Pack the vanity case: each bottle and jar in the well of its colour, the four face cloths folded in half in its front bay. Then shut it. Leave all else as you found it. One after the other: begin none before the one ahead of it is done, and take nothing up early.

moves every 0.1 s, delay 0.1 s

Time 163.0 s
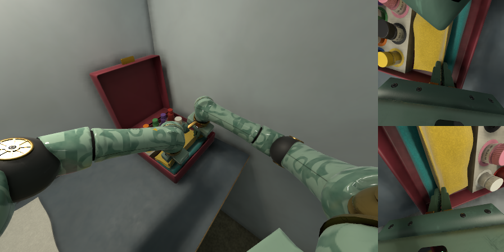C542 R511636374491595529423475559004e573592314 L485636340496594534577525441004e438556277

R506509496500500500500 L505509495
R505509495500500499500 L505509495
R504508496 L504508496499500499500
R503505498 L502504497
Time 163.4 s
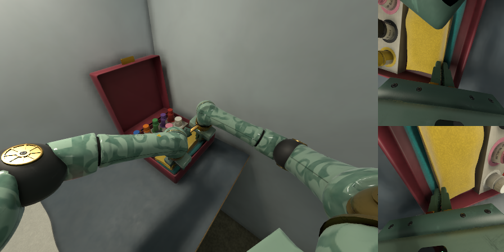C542 R513639372492595529423476559004e575594313 L487639338496594534577524441004e439558277

L500502498500500500500
L500501499
hold
R500501500500501500516 L500501499500500500516
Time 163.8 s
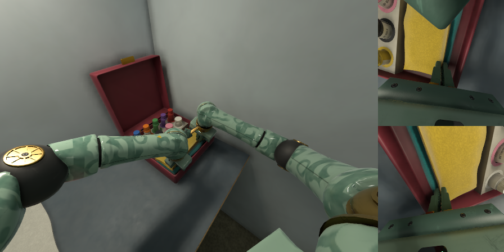C542 R513639372491595528423476559004e576594313 L487640338496594534577524441004e439558277

hold
R500501499500500500500
R500501499 L500500500
R500500499
R500497500 L500496500
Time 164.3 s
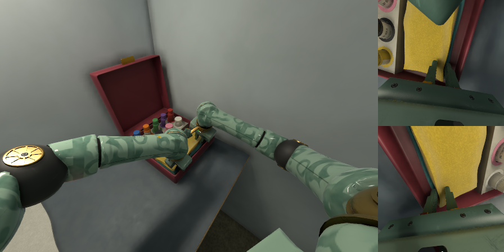C542 R513639372492596528423476559020e575594313 L487639338496594534577524441020e439558277

R500493500500500500503 L500492500500500500503
R500489499499500499500 L499489499499500500500
R499486499 L499487499499500499500
R497486498 L498487498
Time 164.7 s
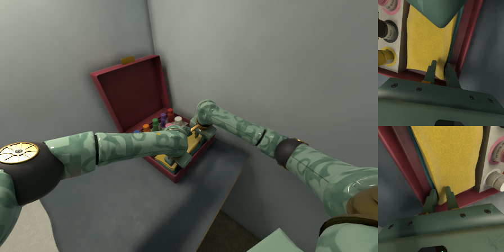C542 R513635372492596528423477559023e575592314 L487635338497594533577523441023e437555277

R496486497499500499509 L496486497499500499509
R494484495497500497500 L494485495497500497500
R492483493495499496506 L492483493496500496506
R491481492495499495500 L490481492495500495500
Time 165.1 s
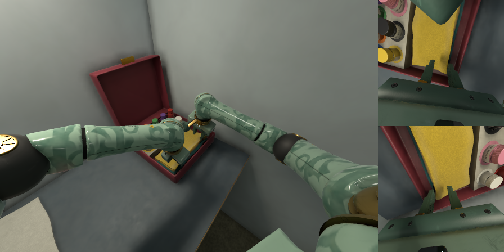C542 R511628370495597525422481560038e572588317 L485629336500595530578519440038e431551276

R490480492495500496505 L490481491495500496505
R490481492496500496500 L491481492496500496500
R491484492496500496500 L492484492496500496500
R493487494497500497500 L493488494
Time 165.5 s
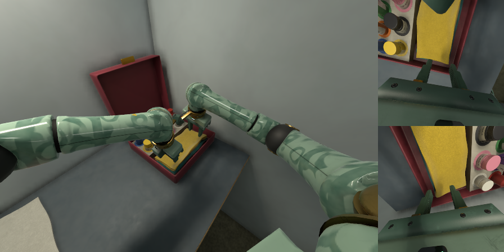C542 R507620367501598518421490560043e566583322 L481620333506597525579510439043e424546274

R496491496498500499500 L495492496498500498500
R498496498 L498496498
R500500499499500500503 L499499499499499500503
hold
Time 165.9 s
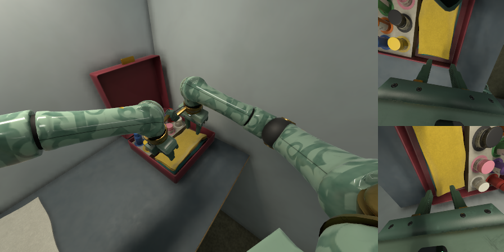C542 R505617366503599516421492561046e565581323 L479617331509597522579507439043e422545274

hold
hold
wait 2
L498502496
L495502491499500501505
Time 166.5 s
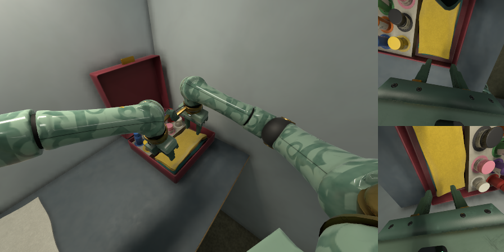C542 R505617366503599515421493561046e565581323 L479617331508597522579507440046e421545273

L492502484497501502500
L489502479496500502507e490490496
L485503473494500503500
L482504467493500504508
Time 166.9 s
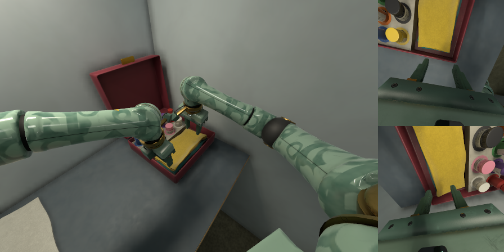C542 R505616365503599515421493561046e565581323 L475617324506598517579506439058e417542271

L480504463492500504500
L478504460492500504509
L477504459491500504500
L477505459491500504508
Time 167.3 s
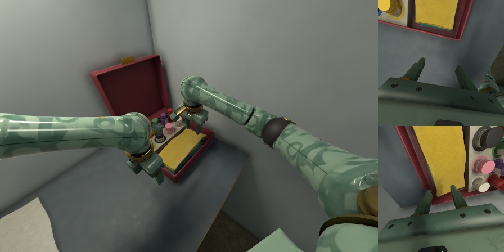C542 R505616365503599515421493561046e565581323 L466618308500600507579504439075e408538267

L478505459491500505500
L478505459491500505507
L479507459491500505500
L479509459491500505504
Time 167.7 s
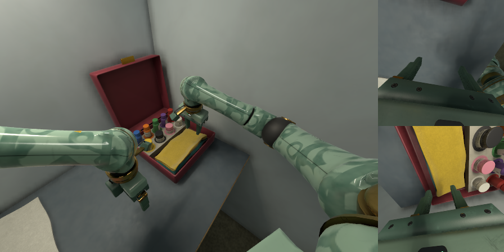C542 R505616365503599515421493561046e565581323 L456620290494600494579501438090e402535262

L480511459491500506500
L480512460491500506504
L481514460491500507500
L482515460491500507504
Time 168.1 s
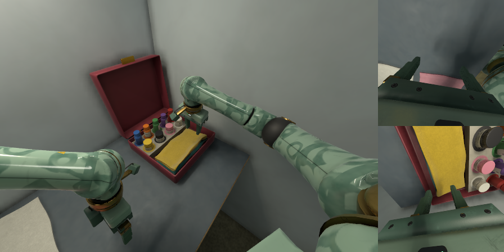C542 R505616365503599515421493561046e565581323 L447626271485597481578500438098e398535260

L483516460491500507500
L483516460492500507503
L483516461492500507500
L484515462492500506503
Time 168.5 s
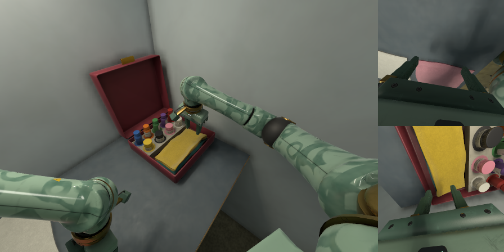C542 R505616365503599515421493561046e565581323 L441631256476593471578500438105e398538260

L486513466492500506500e493518497
L488511472493499505500e489524493
L491509480495500504500e490520493
L493507486496500503500e495515495
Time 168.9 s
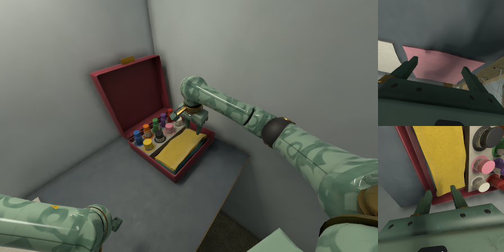C542 R505616366503599515421493561046e565581323 L435637242470587461579500439108e394547257

R500501500 L495508489498500502500e494514494
L496511490e493515493
L496514492e492517491
L496515494e492519490
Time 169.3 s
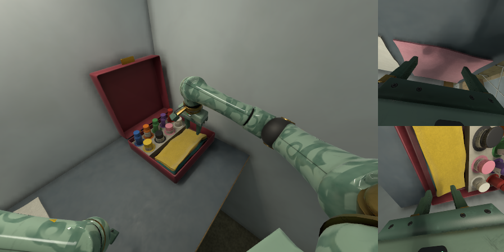C542 R505617366503599515421493561046e565581323 L433640237467585458579500438108e391554254

L497512496e494515492
L499509497
L500507499
L500507499
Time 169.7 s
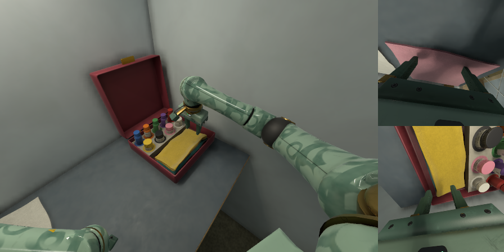C542 R505616366503599515421493561046e565581323 L431645236467585458579500438108e390559252

L500507500
L500506500e498507496
L500506500
hold
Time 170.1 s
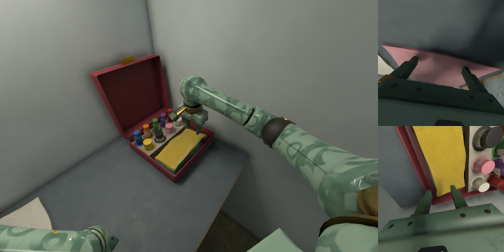C542 R505617366503599515421493561046e565581323 L431646236467585458579500438108e389561251

hold
L503506504501500499500
L506506508502500499500
L512505515503500498500
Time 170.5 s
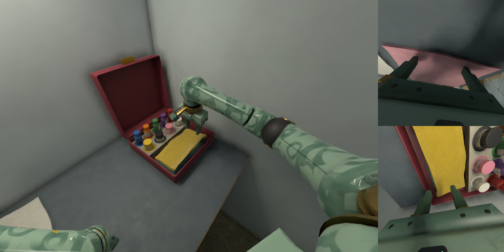C542 R505617366503599515421493561046e565581323 L432646237467584458579500438108e390561253

L516505522504500497500
L517505524505500496500
L517505523505500496500
L517505522505500497500
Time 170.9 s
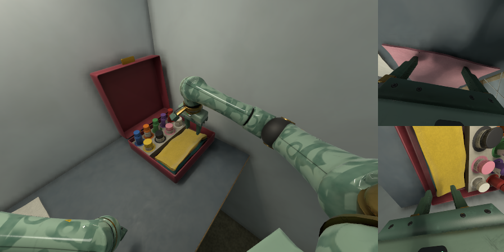C542 R505617366503599515421493561046e565581323 L437646244469586460579500438108e394561257

L517505523504500497500
L517505524504500496500
L517505523505500496500
L517505523505500496500
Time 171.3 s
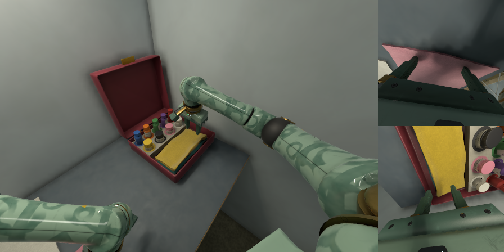C542 R505616366503599515421493561046e565581323 L443646252471588463579500438108e399561261

L517504523505500496500e507505504
L517504523505500496500e507506504
L516504522504500496500e509504505
L516504522504500497500e509503505
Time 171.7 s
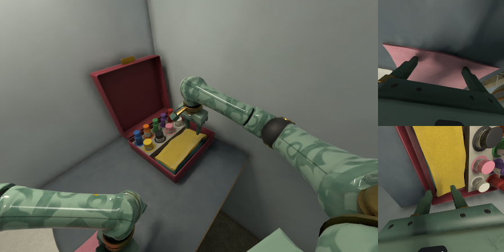C542 R505616366503599515421493561046e565581323 L450646260475591467579500439108e403562263

L517504522505501497500
L517504522505501496500
L516504522505500496500
L516504522505500496500
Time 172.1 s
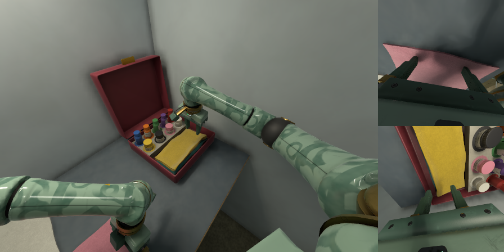C542 R505617366503599515421493561046e565581323 L457647270478594472579500438108e407564266

L516504522504500496500
L515504522504500497500
L515504522505500497500
L515504523505500496500
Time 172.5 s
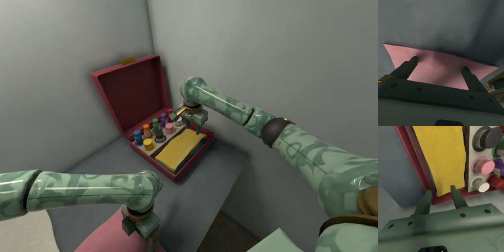C542 R505617366503599515421493561046e565581323 L462647277481595476579500438108e412565268

L514504523504500496500
L513503524504501497500
L512503524504501497500
L512504524504501497500
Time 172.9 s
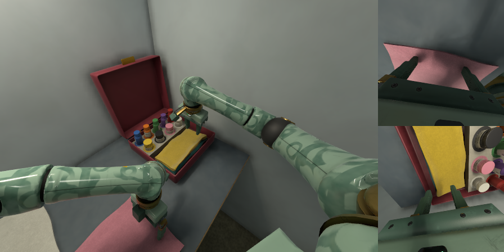C542 R505617366503599515421493561046e565581323 L467647287485597481578500438108e416566270

L511503523504501497500
L510503523504501497500
L510503524503501497500
L510503524503501497500
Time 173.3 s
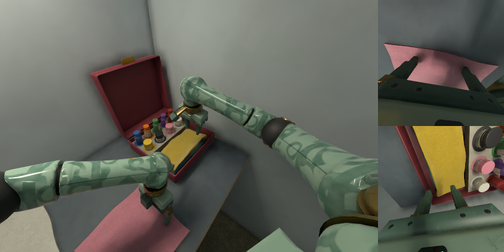C542 R505617366503599515421493561046e565581323 L471647296488598485578500437108e420568271

L510503523504502497500
L509503519
L506503514502501498500
L503503508
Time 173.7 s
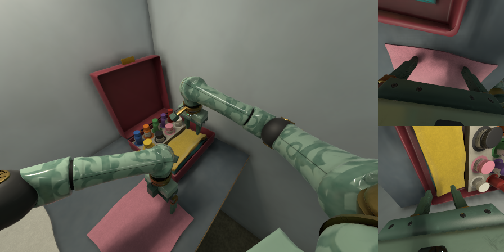C542 R505617366503599515421493561046e565581323 L474647304490599488577500436108e425569272

hold
hold
R500501499 L500499501
R499501497500500500503 L499494499
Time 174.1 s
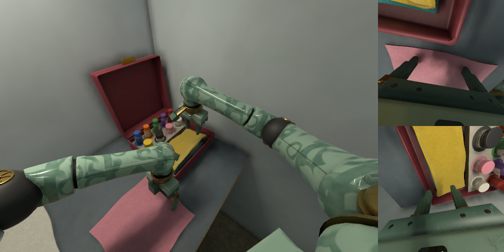C542 R505617365503599515421493561046e565581323 L475647305491599489577500436108e424569272

R497501494 L497488496
R496501491 L495485493
R494502487 L493487490501500499500
R493503484 L492491488502500499493
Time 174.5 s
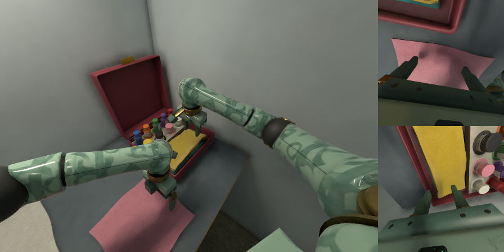C542 R503617362503599516421493561049e565581323 L473641302492599490576500436108e419565271

R490504479499500499500 L492494488503499498500
R488504474 L492497488504499496493
R485505470499500499500e492502500 L490498486505499496500
R484506467499500499500e490502500 L488498483505499496493
